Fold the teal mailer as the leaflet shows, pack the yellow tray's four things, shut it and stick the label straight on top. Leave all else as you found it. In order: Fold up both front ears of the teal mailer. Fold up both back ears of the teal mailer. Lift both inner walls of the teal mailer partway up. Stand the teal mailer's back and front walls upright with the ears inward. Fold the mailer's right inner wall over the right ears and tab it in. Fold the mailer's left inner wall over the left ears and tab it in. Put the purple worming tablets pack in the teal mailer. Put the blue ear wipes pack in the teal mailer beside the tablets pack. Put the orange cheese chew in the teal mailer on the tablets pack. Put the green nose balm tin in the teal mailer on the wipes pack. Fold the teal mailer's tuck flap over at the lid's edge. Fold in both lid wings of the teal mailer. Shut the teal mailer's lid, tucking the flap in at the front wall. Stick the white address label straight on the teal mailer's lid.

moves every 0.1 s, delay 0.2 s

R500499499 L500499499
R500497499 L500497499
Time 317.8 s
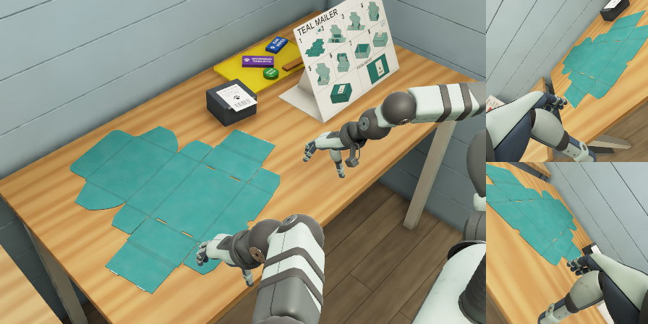C544 R550718470499600500420500561081t513490603i518589604m503590605r489590602e636655455 L493702385500600501580501440081t513510603i518411604m503411605r489410602e511630307

R500491499e499492500 L501492498e499493501
R501484498e499484500 L501485498e499484501
R501477498e499478500 L501478499e500479501
R501473499e499477499 L500473499e501478500
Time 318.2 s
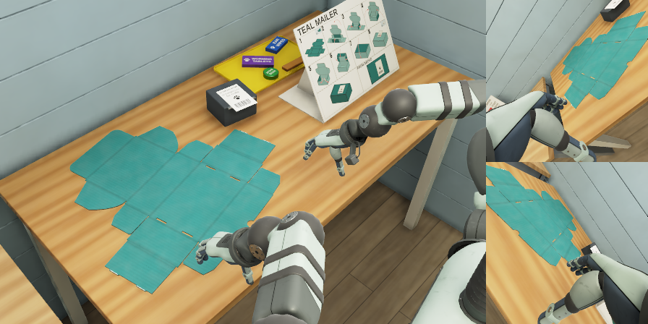C544 R550714470499600500420500561081t513490603i518589604m503590605r489590602e636652455 L493698385500600501580501440081t513510603i518411604m503411605r489410602e511626307

R500473499e499477499 L500473499e501478499
R500477498e498479500 L500478498e500480500
R500479499e498479500 L500480499e499480501
R500481499e499480501 L500480499e499480501
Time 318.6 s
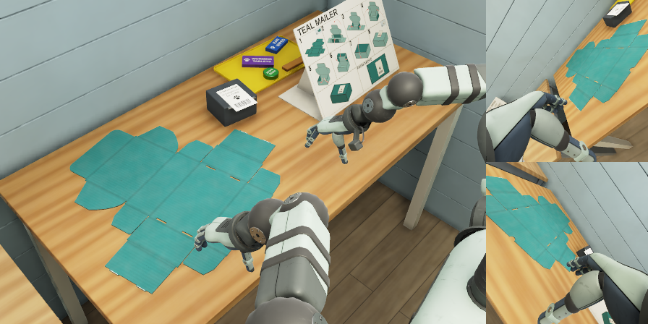C544 R550703470499600500420500561081t513490603i518589604m503590605r489590602e636642454 L494688385500600501580501440081t513510603i518411604m503411605r489410602e512617306

R500480499e499480500 L501480499e499480501
R501479498e499480500 L501480498e499481501
R501479498e499480500 L500480498e499481501
R500480498e499480501 L500480499e499481501
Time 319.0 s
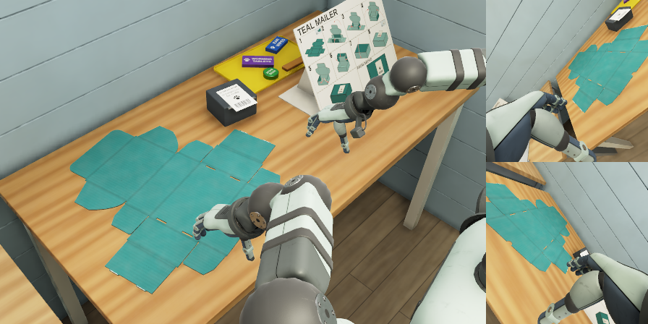C544 R550694470499600500420500561081t513490603i518589604m503590605r489590602e636634454 L494678385500600501580501440081t513510603i518411604m503411605r489410602e512608306

R500484499e498482501 L500484499e498482503
R500491499e498487502 L501491499e497487503
hold
hold
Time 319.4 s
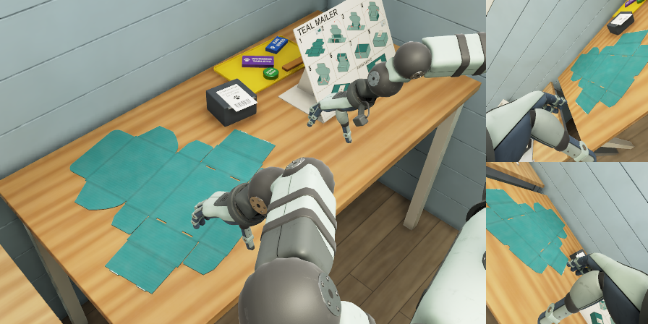C544 R550688470499600500420500561081t513490603i518589604m503590605r489590602e636626455 L493673385500600501580501440081t513510603i518411604m503411605r489410602e511601307

hold
L500499498
hold
B503501497
B512502491
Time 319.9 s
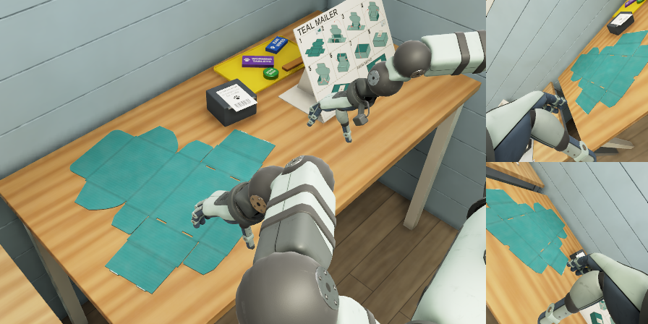C544 R550689470499600500420500561081t513490603i518589604m503590605r489590602e636626455 L493673385500600501580501440081t513510603i518411604m503411605r489410602e511601307

B524503481
B534504473
B542506466
B548506461
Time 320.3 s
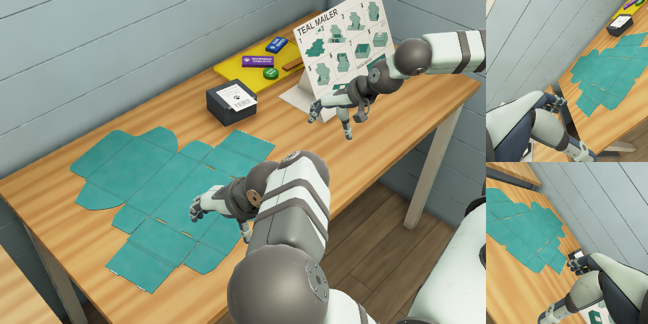C544 R550688475499600500423499564081t513490603i518589604m503590605r489590602e634626458 L490672392500600501577501437081t513510603i518411604m503411605r489410602e502601316

B551506459
B550506461
B546506464
B538505468
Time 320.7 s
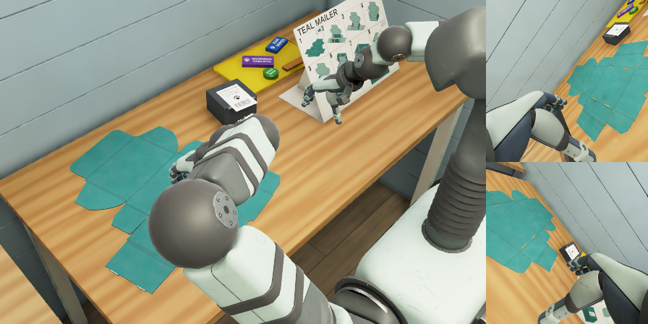C544 R547689494499600500432500573081t513490603i518589604m503590605r489590602e629626464 L477673419500600501569500427081t513510603i518411604m503411605r489410602e481601339

B529504475
B519503484
B508501494
hold
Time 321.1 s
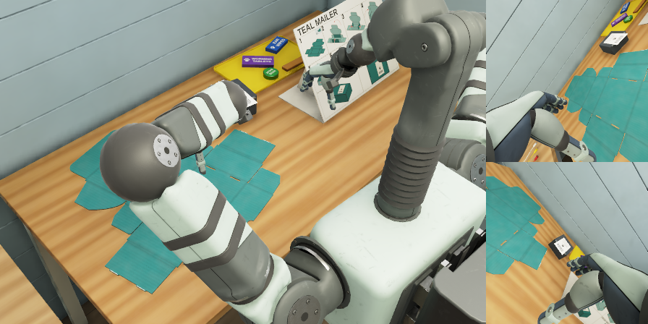C544 R547689504499600500438500578081t513490603i518589604m503590605r489590602e628626468 L472673435500600500563500422081t513510603i518411604m503411605r489410602e470600355

hold
hold
hold
hold
